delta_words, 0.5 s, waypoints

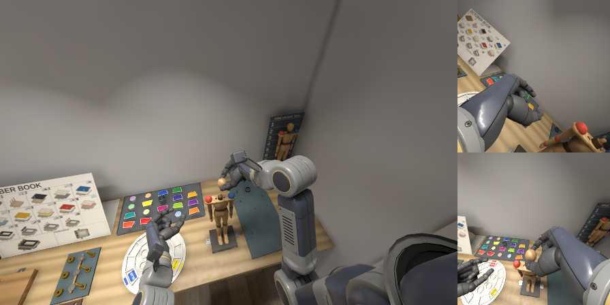R -15 427 325, -58 81 -3, -6 0 100, 12, tips 16 28 124, 16 66 125, 6 45 63, -10 43 56, -22 42 50. L -167 530 276, 42 34 84, 89 0 -45, 19, tips 15 -23 124, 15 -71 126, 7 -44 74, -10 -40 66, -22 -39 60. Base. Camera 1633, 0 69 73, 100 0 0

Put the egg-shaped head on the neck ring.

R left 8 down 2 near 4 ccw 1 close 12t502516496i502485495m500500500r500499501l500500500 L right 1 close 1t500500500i500500500m499500500r500500500l500500500 B500500500
